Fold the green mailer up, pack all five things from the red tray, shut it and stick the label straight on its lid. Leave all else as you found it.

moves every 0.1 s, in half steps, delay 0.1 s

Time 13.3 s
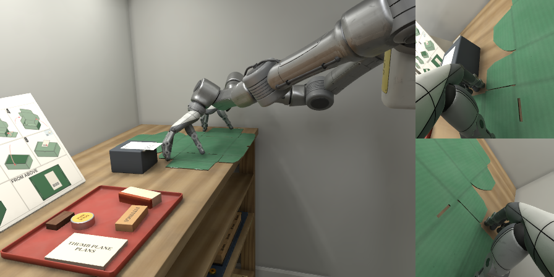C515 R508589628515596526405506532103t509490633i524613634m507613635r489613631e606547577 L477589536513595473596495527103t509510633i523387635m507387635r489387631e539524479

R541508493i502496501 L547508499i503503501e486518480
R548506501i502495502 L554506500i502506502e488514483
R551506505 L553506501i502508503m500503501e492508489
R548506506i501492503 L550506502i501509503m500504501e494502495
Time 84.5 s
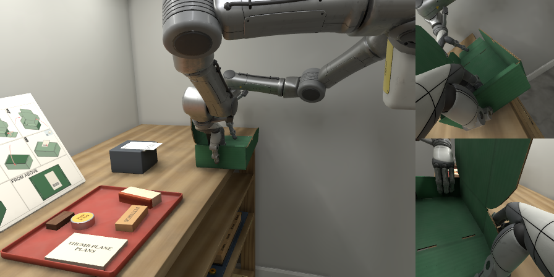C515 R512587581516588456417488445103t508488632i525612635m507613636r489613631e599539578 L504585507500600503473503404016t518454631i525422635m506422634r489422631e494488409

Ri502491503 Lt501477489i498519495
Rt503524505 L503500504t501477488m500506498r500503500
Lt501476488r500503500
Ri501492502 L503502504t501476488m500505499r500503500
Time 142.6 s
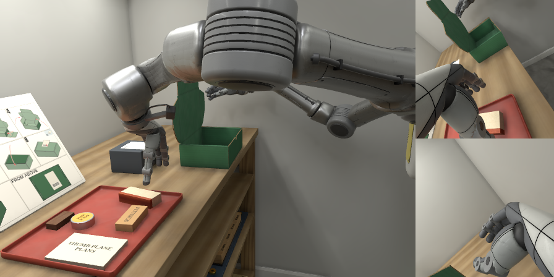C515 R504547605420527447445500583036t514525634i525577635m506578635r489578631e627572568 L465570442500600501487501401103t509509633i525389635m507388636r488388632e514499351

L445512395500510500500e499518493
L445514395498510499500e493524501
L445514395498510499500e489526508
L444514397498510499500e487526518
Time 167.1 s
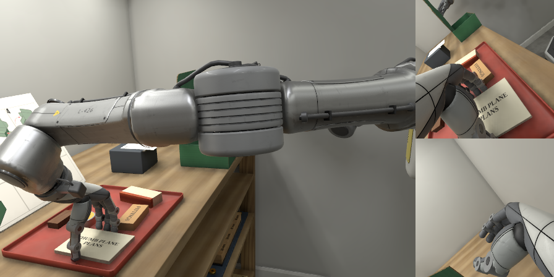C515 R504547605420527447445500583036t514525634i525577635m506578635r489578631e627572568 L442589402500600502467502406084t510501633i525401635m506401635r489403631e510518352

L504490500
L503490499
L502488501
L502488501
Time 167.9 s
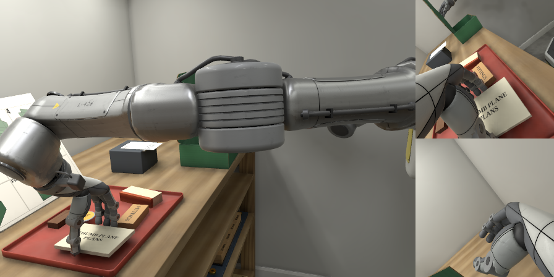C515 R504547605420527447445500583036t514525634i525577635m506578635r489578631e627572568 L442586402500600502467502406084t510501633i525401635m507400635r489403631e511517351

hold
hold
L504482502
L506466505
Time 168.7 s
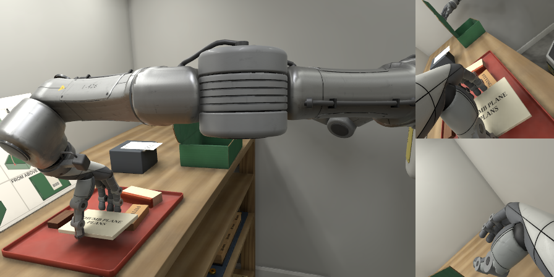C515 R504546605420527447445500583036t514525634i525577635m506578635r489578631e628572568 L445578407500600502467502406084t510501633i525401635m507400635r489403631e511512350

L557478597500498500500
L563478607e496486513
L563478611503498499500e491486522
L563478611503496499500e485490531
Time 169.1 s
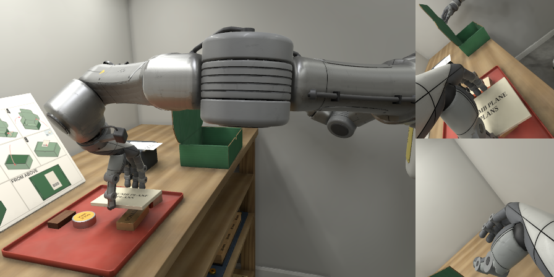C515 R504547605420527447445500583036t514525634i525577635m506578635r489578631e627572568 L456574426500600501468501405084t510501633i525401635m507400635r489403631e512508350

L565478612e481492538
L565476612502498501500
L563476611502496501500
L563478611
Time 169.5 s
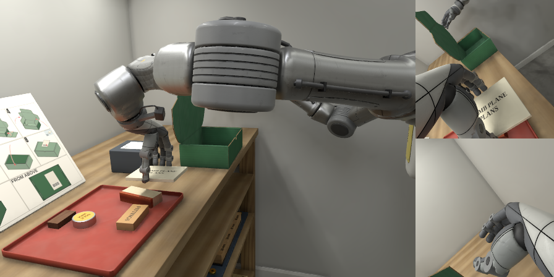C515 R504546605420527447445500583036t514525634i525577635m506578635r489578631e627572568 L469569450500600501470501404084t510501633i525401635m507400635r489403631e509506357

L565478612e478488567
L563478611502498501500
L563478613502496501500
L560480614
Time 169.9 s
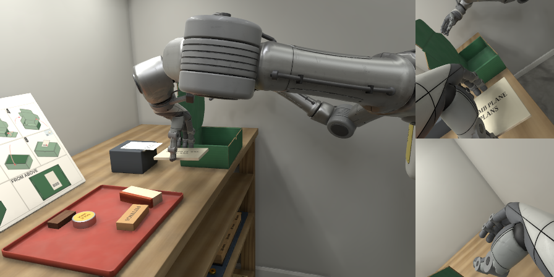C515 R504547606420527447445500583036t514525634i525577635m506578635r489578631e627573568 L482565474500600501472501404084t510501633i525401635m507400635r489403631e505503369

L552484617e483494599
L544490620502498501500e486498609
L536494622e493502615
L530496624e499508624
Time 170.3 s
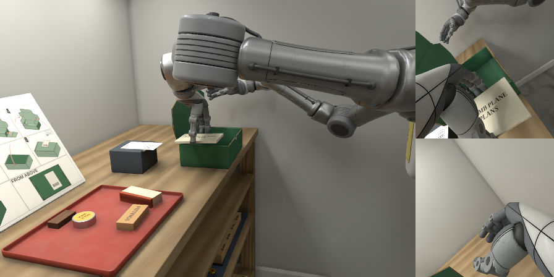C515 R504546606420527447445500583036t514525634i525577635m506578635r489578631e627572568 L493562500500600501474501403084t510501633i525401635m507400635r489403631e502501389

L528496625502500501500e507512626
L528500625e515516628
L527502622e524518628
L526508615e531522622
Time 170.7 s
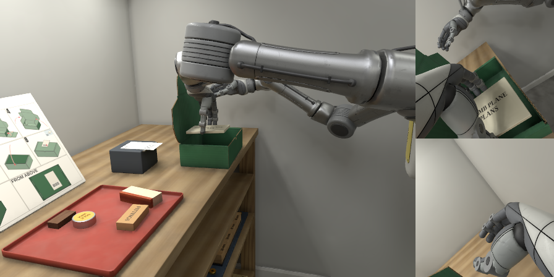C515 R504547606420526447445500583036t514525634i525577635m506578635r489578631e628572568 L500562530501600501474501403084t510501633i525401635m507400635r489403631e505503422

L519532588e528534596
L511560554e519546565
L503576521e508552533
L499578502e501554516
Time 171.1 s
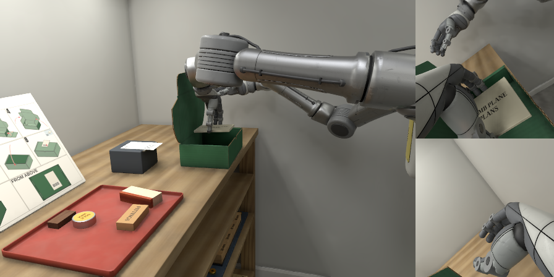C515 R504547606420526447445500583036t514525634i525577635m506578635r489578631e628572568 L504569547501600501474501403084t510500633i525401635m507400635r489403631e509508435

L498574495e500550509
L500564496e502542510
L501548498e503536513
L502534496e502526510
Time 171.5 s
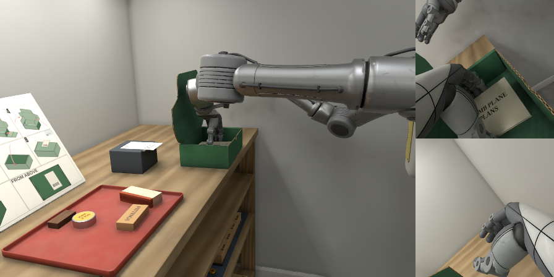C515 R504547606420526447445500583036t514525634i525577635m506578635r489578631e628572568 L504585547500600502474502403084t510500633i525401635m507400635r489403631e509517437

L500516496
hold
hold
hold
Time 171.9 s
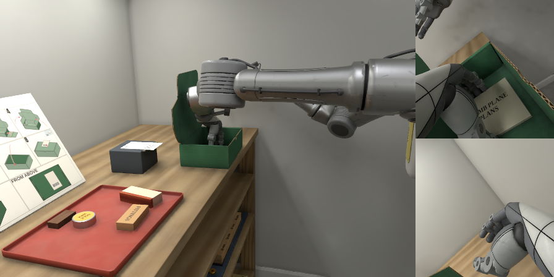C515 R504546606420526447445500583036t514525634i525577635m506578635r489578631e628572568 L504589548500600503474502403083t510500633i525401635m507400635r489403631e509520437

Lt500495500i500503500m500502500
L500500496t500499500i500499500m500500501
L500498496t500501500m500499500r500499500
L502496496i500499500
L502494496t500501500m500499499r500498500
L502490496t500501500i500499500m500499500r500498500
L502472496t499504500i500495500m500495500r500495500
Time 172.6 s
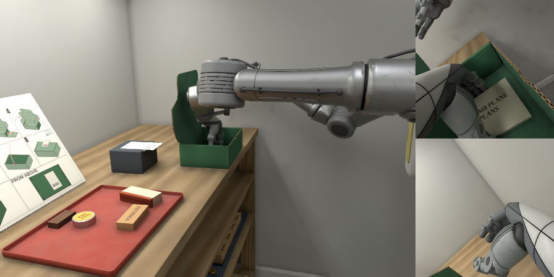C515 R504547606420526447445500583036t514525634i525577635m506578635r489578631e628572568 L504589547500600502474502403087t510502633i525399635m507399635r489402631e509519437

L502450496t499505500i500492500m500493500r500490500
L502424496t499503500i500494500m500495500
L500408491i500498500e502454496
L496402471e495446478
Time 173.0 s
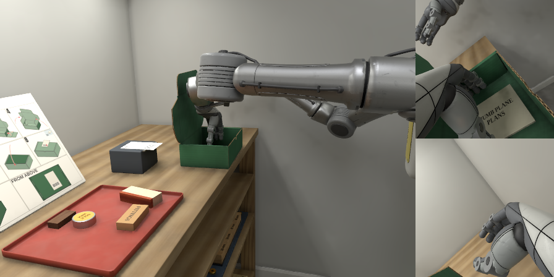C515 R504547606420526447445500583036t514525634i525577635m506578635r489578631e628572568 L504579547500600502474502403099t509507633i525391635m507392635r489392631e509514436

L494414444e486452451
L486446411e476470417
L482480387e472486397
L480496377e476494390
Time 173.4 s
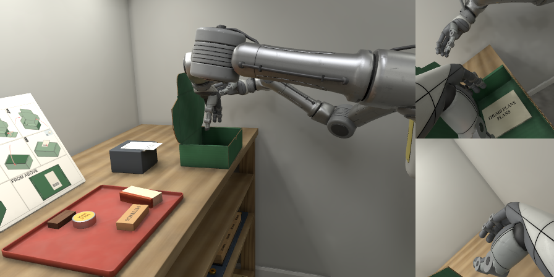C515 R504547606420526447445500583036t514525634i525577635m506578635r489578631e628572568 L502562537499600502474502403098t509507633i525391635m507392635r489391631e505503424

L481500375e483498389
L480500377e490500393
L475502379499502497500e497504398
L464504382499506497500e501510407
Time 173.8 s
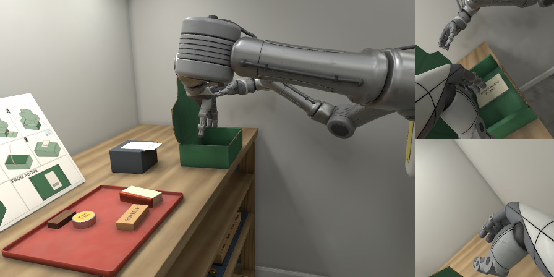C515 R504547606420526447445500583036t514525634i525577635m506578635r489578631e628572568 L498562511499600503474503403098t509507633i525391635m507392635r489391631e502501399

L453506388498508499500e505516418
L441508393496512498500e506520434
L429510399496514498500e505524449
L425510403498516499500e503524462
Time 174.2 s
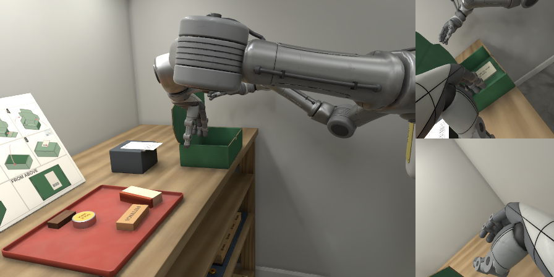C515 R504547606420527447445500583036t514525634i525577635m506578635r489578631e628572568 L488563487500600503469503405098t509507633i525392635m507392635r489391631e503503379

L423510402498516499500e503522470
L423508402498516499500e503518479
L424510405497516501500
L430510412497516501500
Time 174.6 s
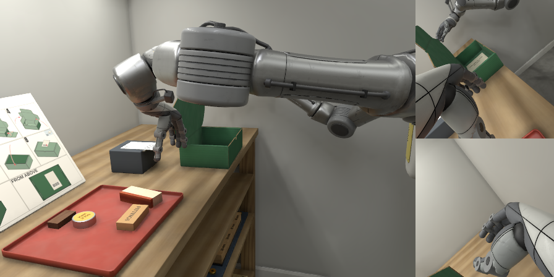C515 R504547606420527447445500583036t514525634i525577635m506578635r489578631e628572568 L472565467501600503458503409098t509507633i525392635m507392635r489391631e504507370

L438512423498514499500
L458526446498508499500
L478538472497504501500
L493528488
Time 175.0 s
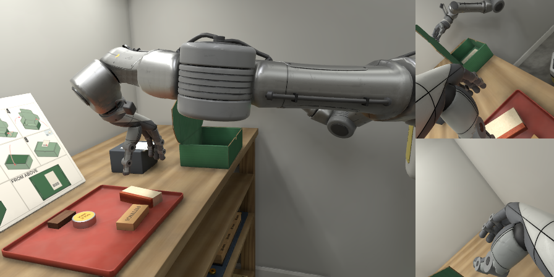C515 R504547605420527447445500583036t514525634i525577635m506578635r489578631e627572568 L459568451501600503450503414098t509507633i525392635m507392635r489391631e504511369

hold
hold
hold
L500506500t501497500i500503500m500502500r500502500
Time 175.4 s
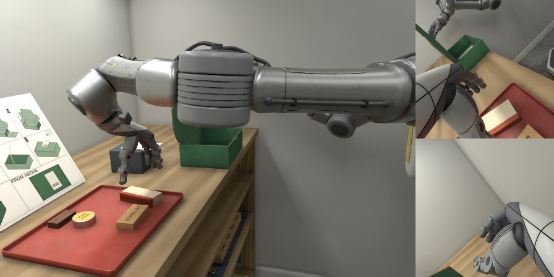C515 R504547605420527447445500583036t514525634i525577635m506578635r489578631e627572568 L457572449501600501449502414098t509507633i525392635m507392635r489391631e504513369

L497516501t501493500i500507500m500506500r500506500
L497524501t501491500i500509500m500509500r500509500e495512515
L497526501500498500500t502490500i500510500m500510500r500510500e495510515
L497526501t502490500i500510500m500510500r500510500
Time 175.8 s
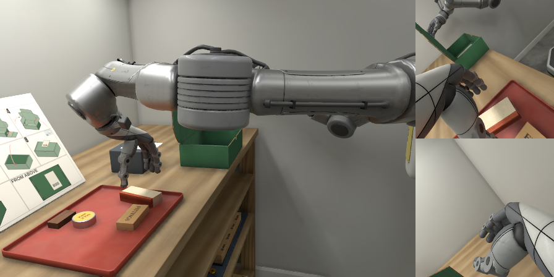C515 R504547606420527447445500583036t514525634i525577635m506578635r489578631e628572568 L456575450501600501449501414085t510500633i525399635m507398635r489397631e503514370

L497526501m500511500r500510500
L499524502t501494500i500506500m500505500r500505500
L500522500t501495500i500505500m500504500r500505500
L500520500t500495500m500501500
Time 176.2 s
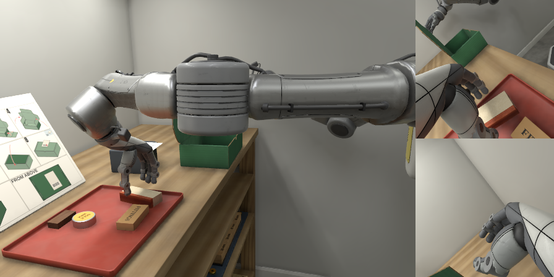C515 R504547606420527447445500583036t514525634i525577635m506578635r489578631e628572568 L455581450501600501450502414064t512490633i525409635m507410635r489409631e503517371

L502520501t500500501r500501500
L503516499t500499500i500501500r500501500
L503512499m500501500
L503506499t500499500
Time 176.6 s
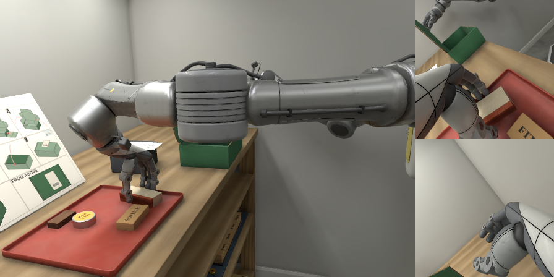C515 R504547606420527447445500583036t514525634i525577635m506578635r489578631e628572568 L455586450501600501450502414059t512487634i525413635m507411635r489411631e503519372

hold
Li500499500
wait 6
L503498499t501497500i500504500m500503500r500503500
L504500500t501493500i500507500m500507500r500507500
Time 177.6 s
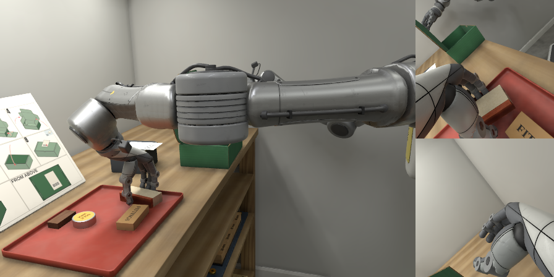C515 R504547606420527447445500583036t514525634i525577635m506578635r489578631e628572568 L455587450501600501450502414057t513486634i525412635m506412635r489412631e503520372

Lt502490500i500510500m500510500r500510500
L504496502t502489500i500511500m500511500r500510500
L504496502t500499500i499500500m500499500r500504500
Lt500490498i499502499m500499499r500501500
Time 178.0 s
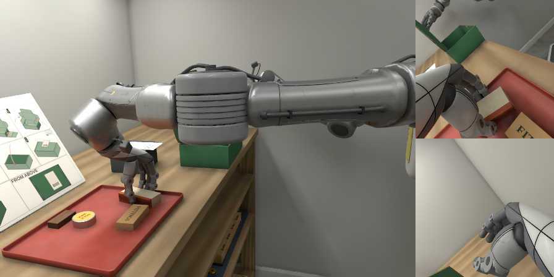C515 R504547606420527447445500583036t514525634i525577635m506578635r489578631e628572568 L455587450501600501450501414042t513480635i525422636m506422636r489422632e503520372

L504488502t501482496i499505499m500501499r500502499
L502474501t501480496i499509499m500504499
L503454499t501480496i499512498m500507499e499480506
L503444499t501481496i499513498e502470505
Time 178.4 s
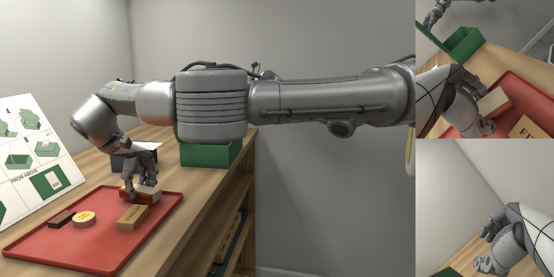C515 R504547606420527447445500583036t514525634i525577635m506578635r489578631e628572568 L456584450501600501450501414041t514477634i524420636m507419635r489420631e503519372

L504458500t501481496e499486506
Lt501480496e498500508
Lt501480496
Lt501480495
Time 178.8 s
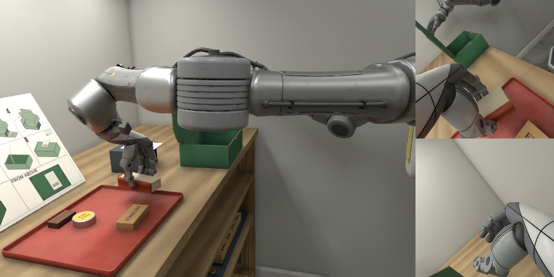C515 R504546606420527447445500583036t514525634i525577635m506578635r489578631e628572568 L456577450501600501450501414041t514478634i524421636m507421635r489421631e503515371

L503494499t501480495
L507474504500498500500t501480495
L514454512500496500500t501480495
L536452536500494500500t501480496
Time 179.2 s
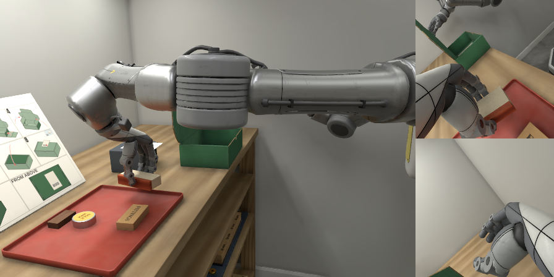C515 R504547605420527447445500583036t514525634i525577635m506578635r489578631e628572568 L456574451501600501450502413041t514478634i524421636m507421635r489421631e503514371

L559462560500490500500t501480496e503476504
L577472578500486500500t501480496e500476509
L586476584500482500500t500480495e502474510
L590478589502482501500t500480495i500511497
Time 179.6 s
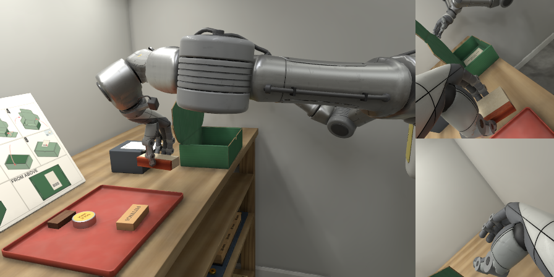C515 R504547606420527447445500583036t514525634i525577635m506578635r489578631e628572568 L469567465501600501458501409041t514478634i524421636m507421635r489421631e504508370

L589478591502484501500t500480495
L587480594503484499500t500480496
L583482599503484499500t500480496i499511498e491480558
L567486604502488501500t500480495e491480578
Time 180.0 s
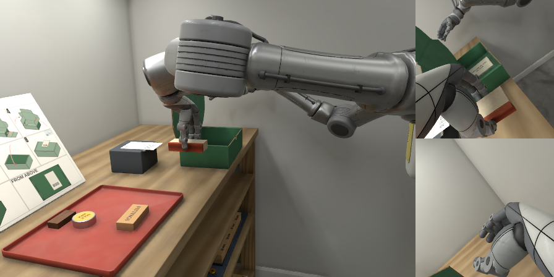C515 R504547606420527447445500583036t514525634i525577635m506578635r489578631e627572568 L489563487501600501471501404041t514478634i525421635m507421635r489421631e503502379

L554488613502492501500t500479495e490490598
L538494621t500480495e493500615
L526498624t500480496e498508622
L519510621t500480496e504518623
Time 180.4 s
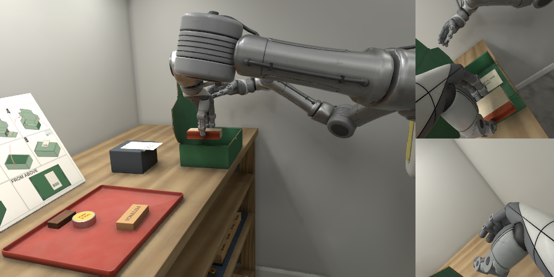C515 R504547606420527447445500583036t514525634i525577635m506578635r489578631e627572568 L497561509501600501475501403041t514478634i525421635m507421635r489421631e502500395

L517524606t500480496
L512552571t500480496
L505576531t500480495
L500586504t500480495e497550519
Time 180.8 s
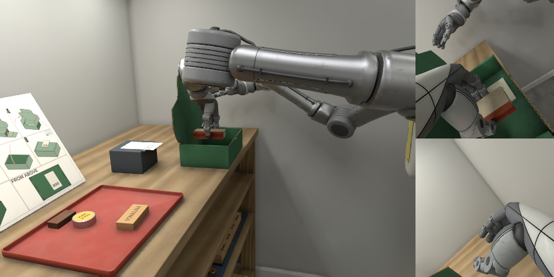C515 R504547606420526447445500583036t514525634i525577635m506578635r489578631e627572568 L501569528501600500475501403041t514478634i525421635m507421635r489421631e503505416

L499582497t500480495e498544513
L501564498t500480496
L501544498t500480496
L501520498t500480496
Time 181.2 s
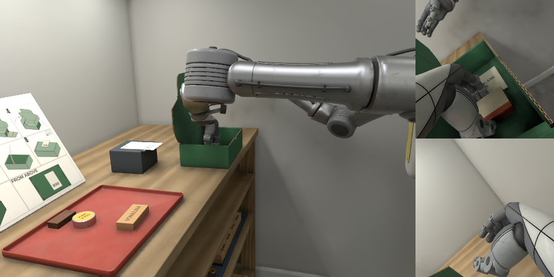C515 R504547606420526447445500583036t514525634i525577635m506578635r489578631e628572568 L500585529501600501475501403041t514478634i525421635m507421635r489421631e503514419

L502506496t500480495
Lt500480495
Lt500480495
Lt500480496
Lt500480496
L500498496t500480496
Lt500480495
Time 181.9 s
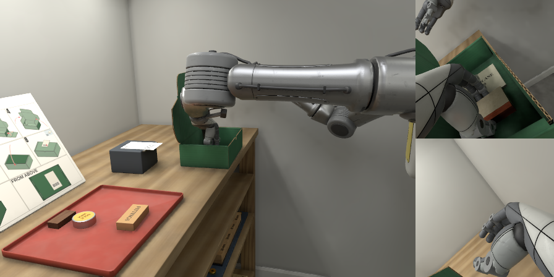C515 R504547606420526447445500583036t514525634i525577635m506578635r489578631e628572568 L500587529500600502475502403041t514478634i525421635m507421635r489421631e502515419

Lt500480495
Lt500480495
Lt500480496
Lt500480496
Lt500490498i500505499m500503499r500501500
L502496496t500500499i500500501m500501500r500500501
L502494496t500501500i500499500m500499500r500499500
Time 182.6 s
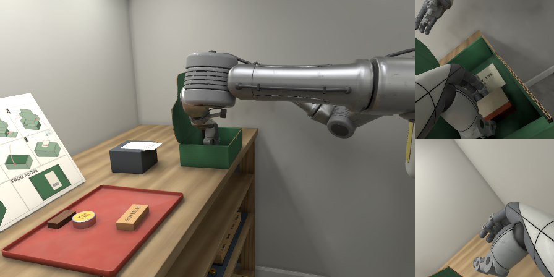C515 R504547606420526447445500583036t514525634i525577635m506578635r489578631e628572568 L500587528500600501475502403041t514479634i525421635m507421635r489420631e502515419

L501492498
Lt500500501i500499499m500499500r500499499
L501494498t500501500i500499500m500498500r500498500
L502482496t499504500i500495500m500495500r500495500
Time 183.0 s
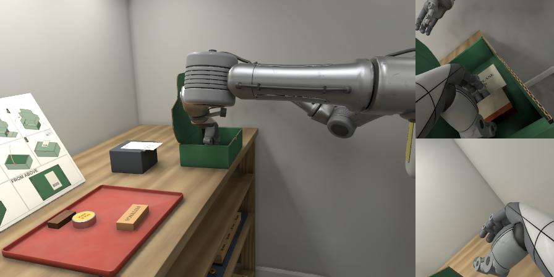C515 R504547606420526447445500583036t514525634i525577635m506578635r489578631e628572568 L500586528500600501475501403045t513481634i525419635m507419635r489419631e502515419

L502460496t499506499i500493500m500493500r500492500
L502436496t499505500r500494500
L501412498e504460500
L499406479e503452486
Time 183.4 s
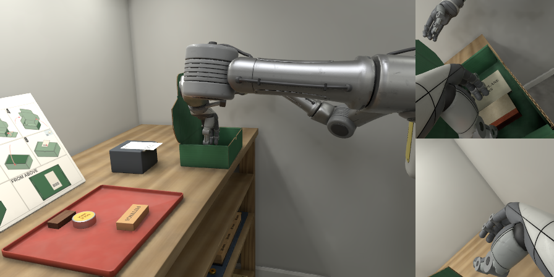C515 R504547606420526447445500583036t514525634i525577635m506578635r489578631e628572568 L500574528500600502475502403058t512487634i525412635m507412635r489412631e503509417

L496416445e497456452
L492444412e493470423
L487474387e494484399
L480496377498492499500e498492390
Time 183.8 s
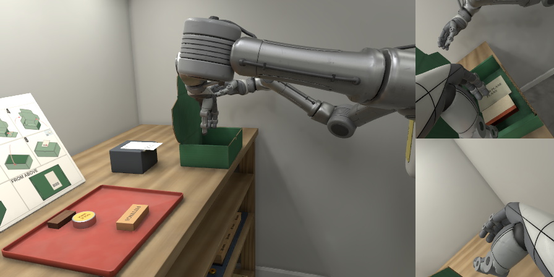C515 R504547606420526447445500583036t514525634i525577635m506578635r489578631e628572568 L499561515499600502475502403058t512487634i525412635m507412635r489412631e502501406

L472504375498482499500e505492389
L463508380499468497500e514490391
L456514385499452497500
L448516388498442499500
